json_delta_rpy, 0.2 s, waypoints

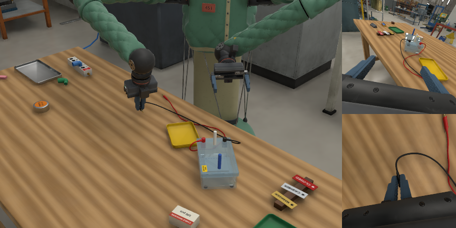R 845 -256 864, -22 -14 -97, -52 85 0, 8. L 770 78 915, 95 15 -27, 15 -99 -1, 110. Camera 2159 54 1640, -85 -12 -52, -13 99 -2

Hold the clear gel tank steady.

{"right": {"position": {"x": 0.1, "y": 0.2, "z": -0.2}, "grip": 0.00}, "left": {"position": {"x": 0.1, "y": 0.3, "z": -0.2}}}
